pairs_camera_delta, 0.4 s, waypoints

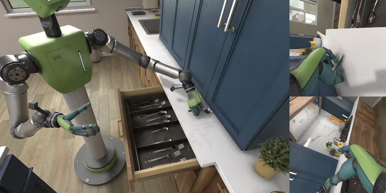R -211 74 618, 90 -40 18, 42 68 -60, 96, tips 15 -12 123, 21 106 124, 4 106 125, -13 107 122, -28 104 102. L 321 93 936, 60 68 41, 22 -64 74, 11, tips 18 -29 105, 17 -66 108, 7 -43 74, -10 -40 66, -22 -39 59. Camera 866, -1 -75 -67

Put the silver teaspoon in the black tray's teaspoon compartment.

R: position x=+0 y=+0 z=+0 | L: position x=+0 y=+3 z=+5 rotation rx=+0.6 ry=+0.0 rz=+0.2 grip=-7 thumb thumb_x=+0 thumb_y=-4 thumb_z=+1 index index_x=+1 index_y=+7 index_z=+0 middle middle_x=+0 middle_y=+0 middle_z=+0 ring ring_x=+0 ring_y=+0 ring_z=+0 little little_x=+0 little_y=+0 little_z=+0
